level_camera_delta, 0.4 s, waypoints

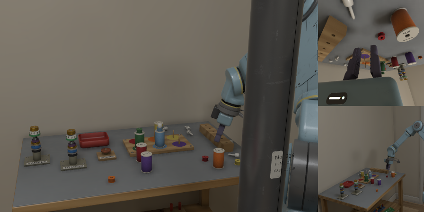R 184 427 1109, -27 96 7, -26 0 -97, 21. Base. Camera 1297, 0 28 96, 100 0 0

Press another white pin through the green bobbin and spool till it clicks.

R567526491506516516500
